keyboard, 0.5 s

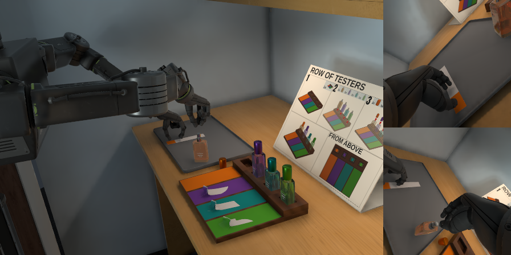R -34 462 1129, 0 100 0, 72 0 69, 4, tips 13 31 104, 20 47 106, 5 48 105, -8 34 56, -17 33 50. L -130 579 1305, 0 100 0, -96 0 -26, 29, tips 13 -18 104, 20 -60 105, 5 -60 106, -9 -34 55, -18 -33 50. Base. Camera 604, -5 39 92, 99 12 0

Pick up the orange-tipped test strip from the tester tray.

R> x1 L> a1 f6 x1 index 0 1 1 middle 0 2 1
